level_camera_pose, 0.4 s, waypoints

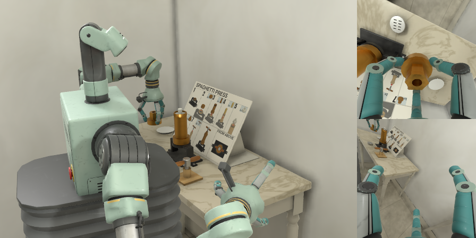R 151 523 945, 32 21 92, 94 5 -34, 142, tips 0 -82 147, 71 41 147, -71 41 147. L -136 653 1866, 0 100 0, -99 0 13, 60, tips 0 38 146, 32 -19 146, -33 -19 146. Base. Camera 807, -1 33 94, 100 4 0
R538631486532521592594505466142t500500500i500500500m500500500 L466663717500600500401500513060t500500500i500500500m500500500 B500500500

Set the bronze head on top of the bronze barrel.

R538631486533521592594505466142 L492631703499600500400499496045t500480494i477514491m522515491
